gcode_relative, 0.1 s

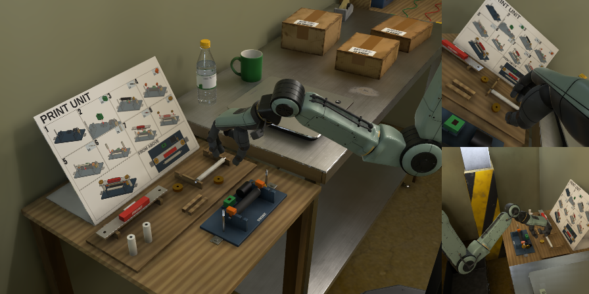R 576 -227 56, 11 -12 -99, 66 -74 16, 37, tips 20 26 149, 30 82 150, 8 82 149, -13 48 79. Base. Camera 815 840 813, -17 -81 -56, -98 22 -2

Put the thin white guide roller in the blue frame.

G91 G1 X4.4 Y-5.0 Z-2.2 A-0.7 B-0.4 C0.0 S32.7
M100 (thumb) 0.1 1.1 0.0
